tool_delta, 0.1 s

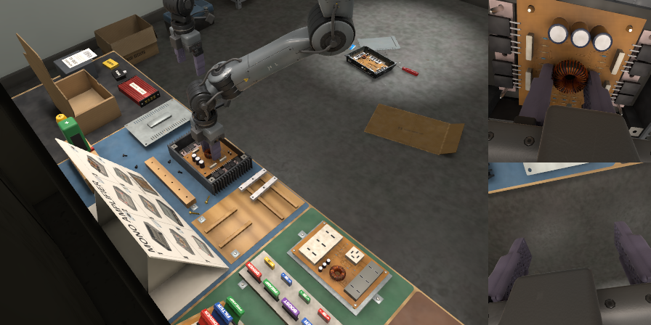R -217 696 1048, 0 100 0, -66 0 75, 94. L -153 830 785, 0 100 -1, -66 0 75, 36. Base. Camera 868, -5 75 66, 100 7 0

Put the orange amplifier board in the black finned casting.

R500500500 L500500504500500500490
